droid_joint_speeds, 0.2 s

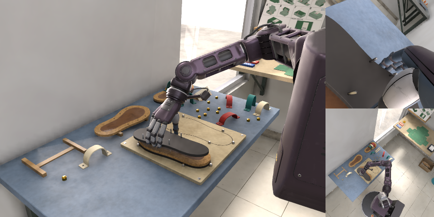R joints 81 69 -104 100 120 -45 -67, 432 -229 64, 1 3 -100, 20 98 3, 79, tips 12 -8 104, 18 81 105, 4 86 105, -10 97 97, -23 78 91. Torso joints 717. Base. Camera 120 418 513, 41 -80 -44, -89 -46 2

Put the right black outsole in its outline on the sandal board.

[-0.24, 0.37, 0.28, -0.57, 0.47, -0.60, -0.99, 0.22, 0.000, 0.000, 0.000, 0.000, 0.000, 0.000, 0.000, 0.000, 0.000, 0.000, 0.000, 0.000, 0.000, 0.000, 0.000, 0.000, 0.000, 0.000, 0.00]
